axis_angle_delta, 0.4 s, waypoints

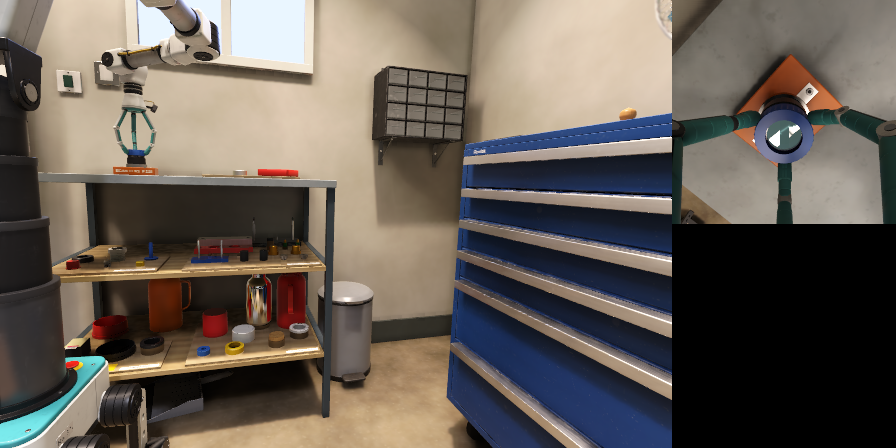R 633 -17 935, 0 0 -100, -91 -40 0, 54, tips 0 -33 199, 29 17 199, -29 17 199. Base. Camera -746 -520 849, 98 -18 -13, -18 -98 3

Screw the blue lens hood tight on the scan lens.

position: 0.0 0.0 0.1; rotation: 0.00 0.00 -1.00 57.1; gripper: 3.9; thumb: 0.0 2.1 -0.5; index: -2.5 -1.6 -0.7; middle: 2.4 -1.6 -0.7
